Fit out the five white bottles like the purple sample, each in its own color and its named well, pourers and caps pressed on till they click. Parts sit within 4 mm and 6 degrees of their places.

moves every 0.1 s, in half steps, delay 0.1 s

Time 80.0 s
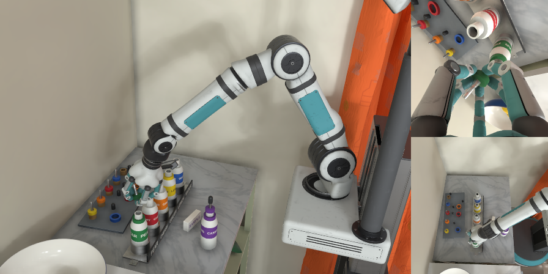C528 R452700523465592517471506404026t500479647i520494645m513517645r488516646l482494646e556583522

R507504483
hold
R504498502
hold
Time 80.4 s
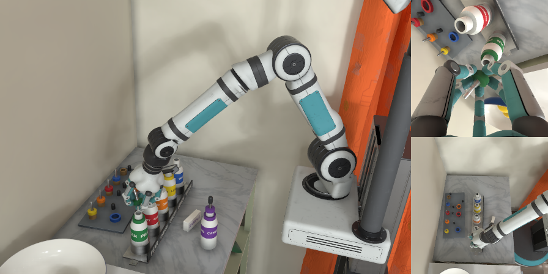C528 R453701519466593516471506404026t500479647i520494645m513517646r488516646l482494646e556583520

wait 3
R502498503
hold
hold
Rt500513493i490499495m491493495l513504493
hold
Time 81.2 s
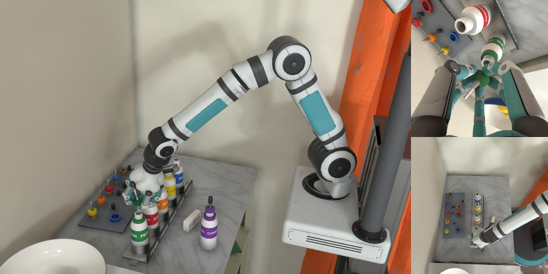C528 R453701519466593516471506404026t500479647i520494645m513517646r488516646l482494646e556583520

R504500502503500505500
R504504502509500513500
R506508501514500520500
R506508498515500521500
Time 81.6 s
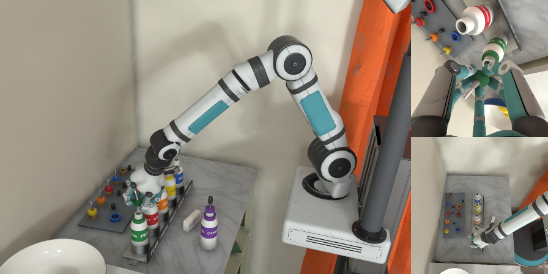C528 R453702519462590519471508405026t500479646i520494645m512518646r488517646l482494646e557583520

R506510498513500523500
R506510501513500523500
R503508501512498518500t500514492i489498495m492492494r508486492l514504492
Rt500513493i490498496m492493495r508487493l513504493
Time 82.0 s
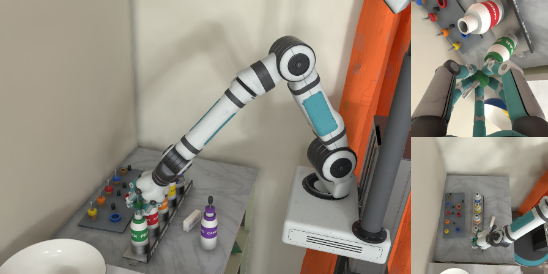C528 R453704519448581528469513406026t500479646i520494645m512518646r488517646l482494646e558583517

R503498501
hold
hold
R501500502
R500504500
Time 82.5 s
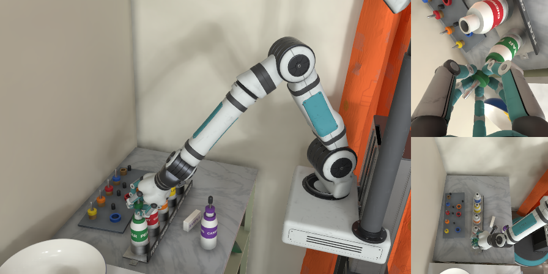C528 R453705519445578530469515406026t500479646i520493645m512518645r488517646l482494646e557583517

R501506502
R503506501
R504506502
R503508501498500501500
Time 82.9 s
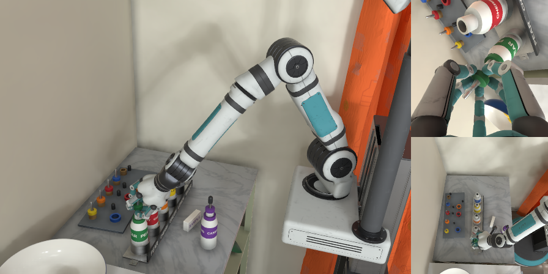C528 R453706519445578530469515406026t500479646i520493645m512518645r488517646l482494646e556584516

R503508501
R502506503
R502502503i491497496r508487492
Rt499514492i490497496m492492495r509486491l515504492
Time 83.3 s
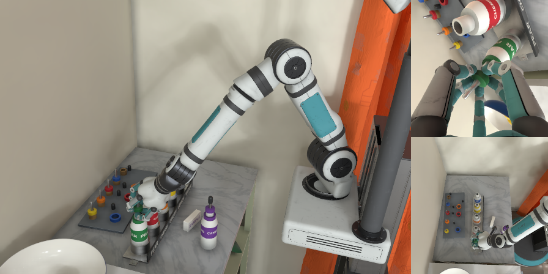C528 R453708519445578530469514406026t500479646i520493645m512518645r488517646l482494646e555584516

Rt499516492i488498495m491490494r510484490l516505491
Rt499517490i486499493m489489492r511483488l518506489
Rt499518490i485499493m489488491r511482488l519506488
Ri504499500m502503500l496499500
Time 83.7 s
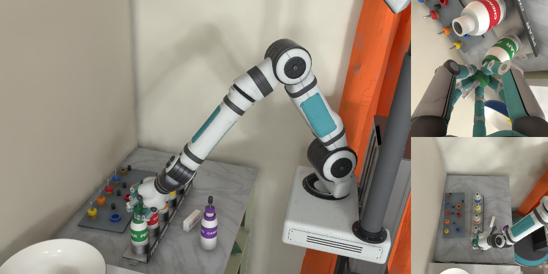C528 R453708519445578530469514406025t500479646i520493645m512517645r488516646l482494646e555585516

hold
hold
Ri503498499m502504499l496498499
Rt500516491i503497500r509481488l496498500
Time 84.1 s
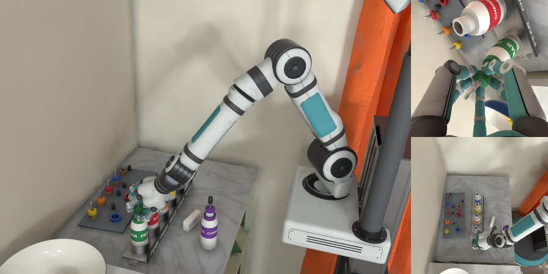C528 R453708519445578530469514406027t500480646i522494644m515520646r489517646l479493646e555585516

Ri503496499m501504499r509480488l496498500
Ri503496499m502503499r508480488l495498501
hold
R503500501
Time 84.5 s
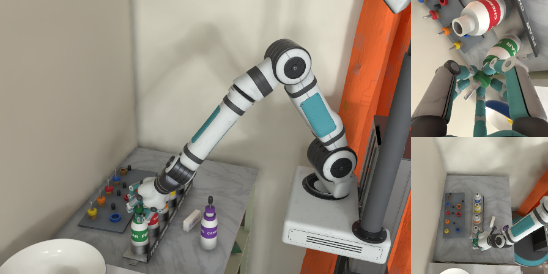C528 R453708519445578530469514406029t500481646i524491642m517524644r491517645l474491646e555585516

Ri508500502m504505501l499500500
Ri508500502m504506501
Ri507500502m504506501
Ri506498501m504506501
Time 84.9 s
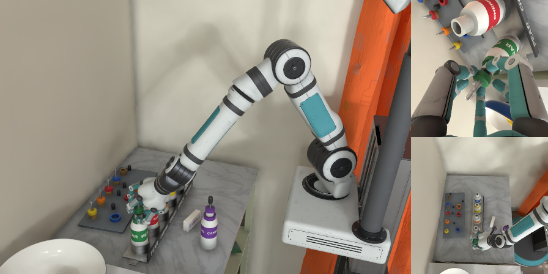C528 R453709519445578530469514406033t500481645i531490644m520529645r491517645l472491646e555585516

R502498503496500498500i506498501m504504501
R501498504488500496500i506498500
R499500506486500497500
R501502504
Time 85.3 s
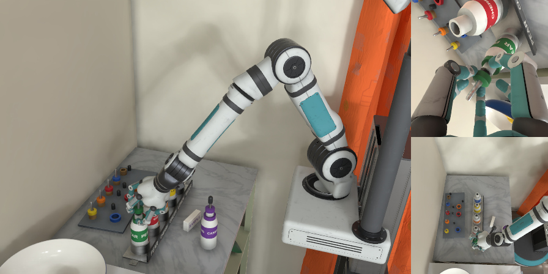C528 R452709519446580526469510405037t500481645i537488645m524533646r491517645l472491646e555584517

R503504501
R503504501
R503502501
hold
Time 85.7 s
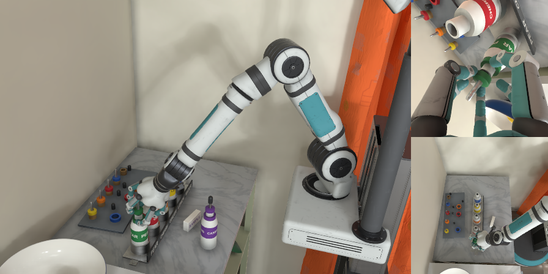C528 R452710519446581524469508405037t500481645i539487644m524533646r491517645l472491646e554585518

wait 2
Rt500508496i501500500r504489495
Rt500499500i499500500r500499500
Ri501500500r499500500l499500500
Rm501501500r499500500
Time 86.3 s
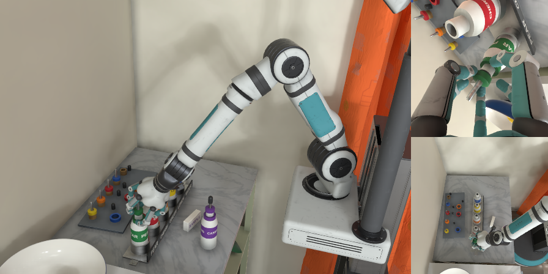C528 R452710519446581524469508405038t500480646i539487644m524533646r490518646l472491646e554585518

Rt500500499i502499500m501502500r499501499l498499500
Rt500498500i502499500m502502500r499502500l498499500
Rt500495500i504498500m503504500r497504500l496499500
Ri503499500m502502500l497499500
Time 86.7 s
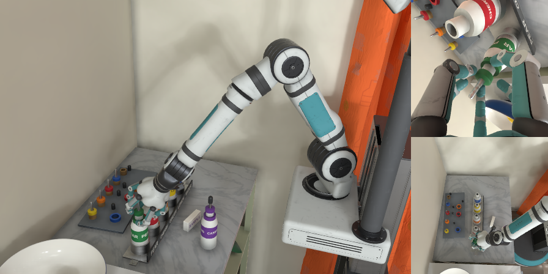C528 R452710519446581524469508405041t500479645i540487644m525535646r489519645l471490646e554585518

Rt500493500i502499501r495505500
Rt500491501i501500502m500500501r493506501l499500501
Rm499499501
Ri499500501
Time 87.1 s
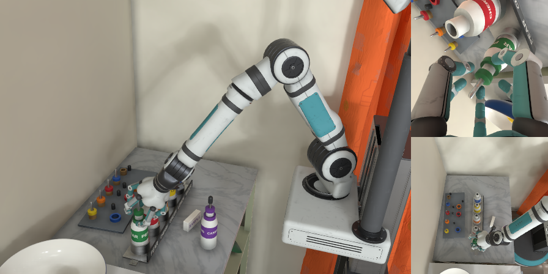C528 R452710519446581524469508405053t500471646i544486645m527537646r484524646l468489646e554585518

R502498503498500494500i498501500m498498500
R502496503494500487500i498501500m498498500r499501500
R502496503492502481500i498501500m498498500
R499494503490502478500i497501500m498498500
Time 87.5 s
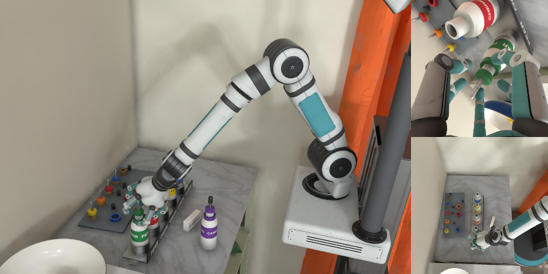C528 R452710520450584523470508405057t500467646i542486646m526535647r481527646l468489647e554585518

R498494501489500476500m498497500
R501494502486498473500i497501500
R501494502486500469500i497501500m498497500
R500494500484500467500i497501500
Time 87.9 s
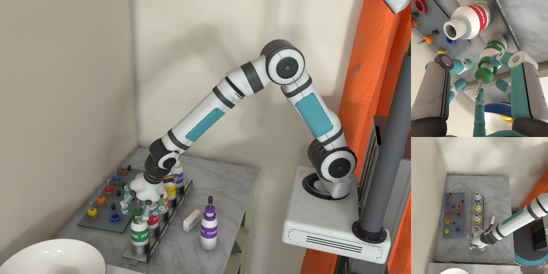C528 R452709520467593516470505405055t500467646i540487646m524532646r480527646l468489647e552586520

R500494500484498467500i497501500m498497500
R499494503484500467500i497501500
R499496503484500470500i497501500m498497500
R501496502489500481500i497501500
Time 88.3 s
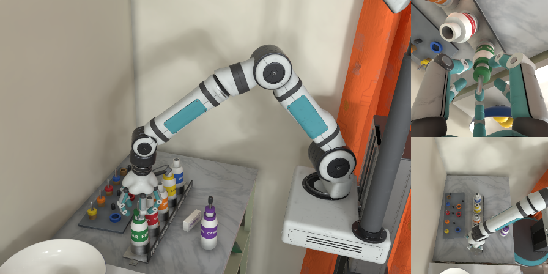C528 R453709519491599505471502404053t500467646i536488646m522530646r480527646l468489647e544591522

Ri497501500
R503496501499500498500
hold
hold
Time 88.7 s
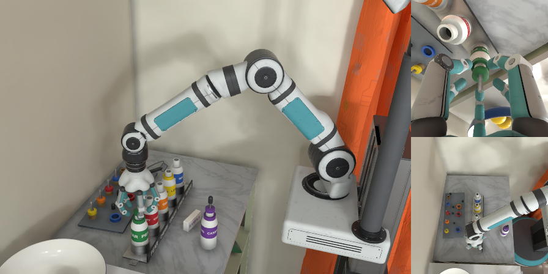C528 R453708519500600500472500404051t500467646i533489646m520528646r480527646l468489647e541594524

R504504502l501500500
R506506501t500504500i497501500m498497500r502497500l504501500
R506506501i496501500m497496500r502496500l505502500
R504506502t500505500r502496500l505502500
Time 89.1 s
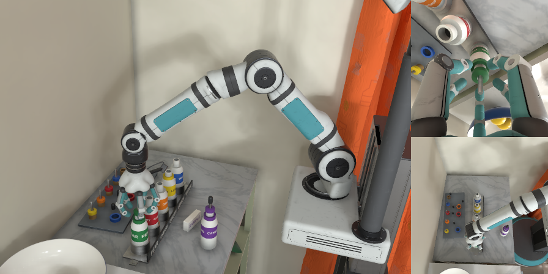C528 R453709519500600500471500404050t500467646i532490646m520527646r481527646l469490647e541594524

R503504501t500504500i496501500m497496500r503496500l505502500
R503502501t500504500i496501500m497496500r503496500l505502500
Rt500504500m497496500r503496500l505502500
Rt500504500i496501500m497496500r503496500l505502500
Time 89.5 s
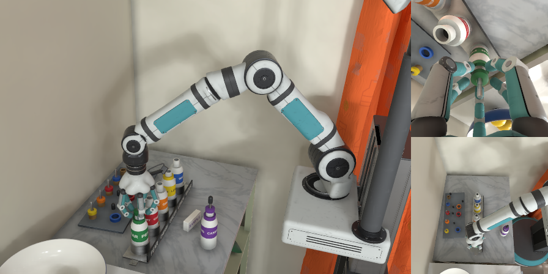C528 R453711519500600500471500404038t500473646i527491646m516522647r484522647l475492647e540595523

Rt500504500i496501500m497496500r503496500l505501500
Rt500504500i496501500m497496500r503496500l506501500
Ri496502500m497496500r503496500l501500499
Rt500499500i496502500m500500499r500499500
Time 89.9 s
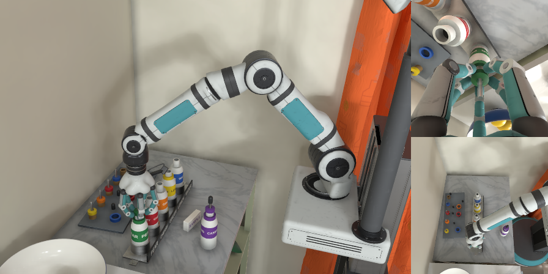C528 R453711519500600500471500404029t500477647i523492646m514519647r487518647l479493647e540595523

Rt500503498i497501498m497496497r503496497l506502497
Rt500510495i490503494m492489493r508490493l515505493
Rt500513494i487504492m490486492r510487491l518506491
R501504502r509488492l517505492
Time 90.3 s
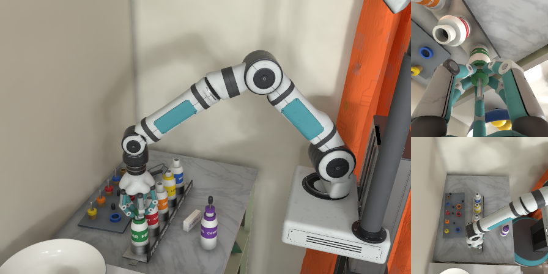C528 R453711519500600500471500404027t500478646i521493646m513517646r488517646l480494646e540595523

R503512501t500511495
R504516502i486504493m489487491r509487492l517505491
R504520502t500513494i484505492m488485491r510485491l519505490
R504520502t500514493i483506491m487484490r511484490l521506489
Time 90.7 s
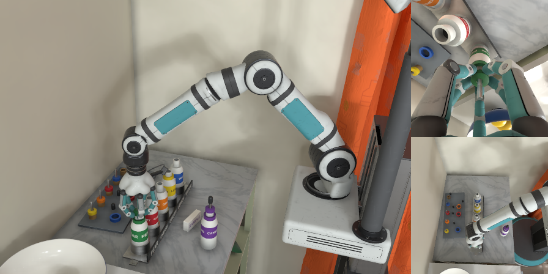C528 R453712519499600500471500404026t500479646i521493645m513517646r488517646l481494646e540595523

Rt500515492i481506490m487482488r512483488l522507487
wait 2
R506514501t500507497i490503496m493491495r506491495l511503495
R506508501t500500501i499500500m499500500r500500501l500500501
R506506501t500499500i501500500m500501500r500501500l499500500
R504504502r500501500
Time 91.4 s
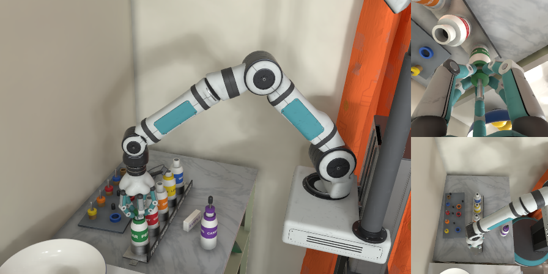C528 R453712519500600500471500404028t500478647i522492646m514518646r488517646l480494647e540595523

R503500501t500500499i501500499m500500499r500500499l500500499
R503492501t500499500i501500500m501501500r499501500l500499500
R504472502t500497500i503499500m502502500r498502500l498499500
R504446502i502499500m502502500
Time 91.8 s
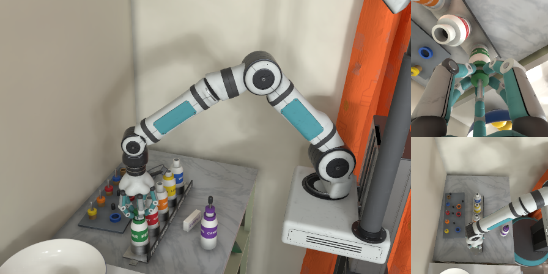C528 R453711519500600500471500404031t500476646i523492645m514519646r487519646l479494647e540595523

R503420505m501501500
R496412512m500501500r499501500l497499500
R477444540500508500500i500500501m500501500r499501500
R459486567500516500500r499501500
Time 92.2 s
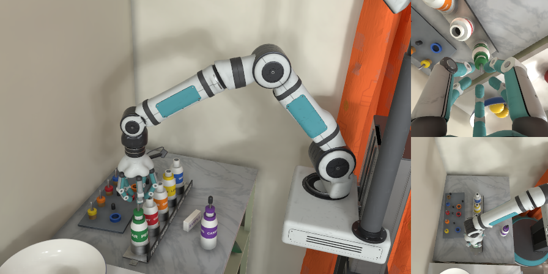C528 R452695521499600500471500404035t500474646i525491645m516521646r486520646l476493647e545590524

R454528578500518500500t500499500r499501500
R455550575500518500500l499499500
R458558573500518500500
R458558573501518502500
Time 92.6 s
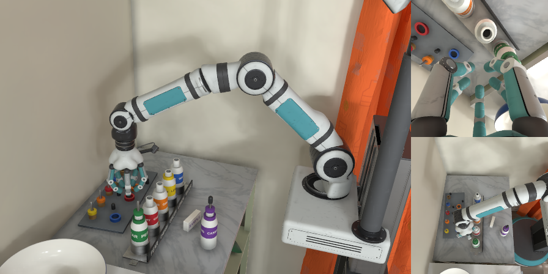C528 R441702537500600500458500409037t500473646i525491646m516521646r485521646l475492647e537598530

R458560573501520502500
R456560574501518502500
R456558574501518502500
R458558573501518502500
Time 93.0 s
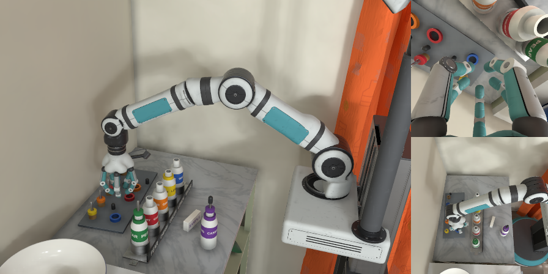C528 R431715553500600500446500416037t500473646i525491646m516521646r485521646l474492647e526612537

R460558569501516502500
R463556562501514502500
R474548547
R485536527
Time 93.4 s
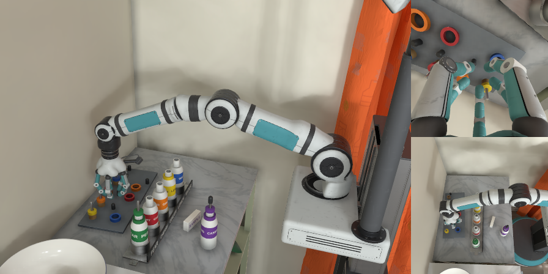C528 R422728567501600500436501423037t500473646i525491646m516521646r485521646l474492647e518632545

R495516513499502503500
hold
R503498501500500500500
hold
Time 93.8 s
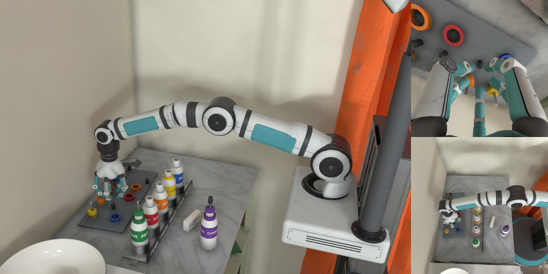C528 R421731570500600500436500424037t500473646i525491646m516521646r485521646l474492647e516639547

hold
R503516501t500501500i499501500m499499500r500499500l502501499
R503536501t500504500i496502500m497497500r502497500l505502499
R503548501l505502500
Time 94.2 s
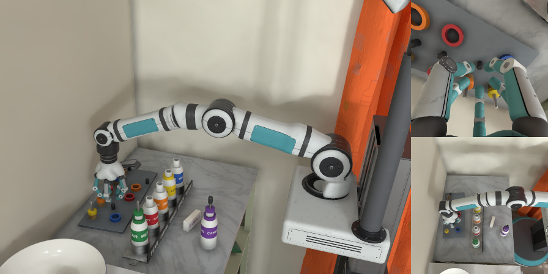C528 R420734570500600500436500423036t500473646i525492646m515521646r485521646l475492646e515641547

R503544501t500504500i496501500m497497500r503497500
R504532502t500504500i496501500m498496500r503497500l504501500
R504520502t500504500i496501500m498496500r502497500l505501500
Rt500504500i495501500m498496500r502496500l505501500
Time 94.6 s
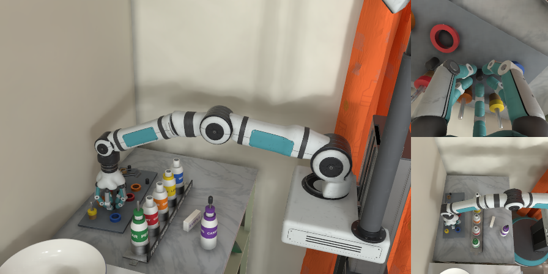C528 R420743570500600500436500423026t500479646i520493647m512517646r488518646l480494647e514647547

Rt500504500i495502500m497496500r502496500l505501500
Rt500504500i495502500m497496500r503496500l505502500
R503498501t500504500i495502500m497496500r503496500l505502500
Rt500505500i495502500m497496500r503496500l505502500
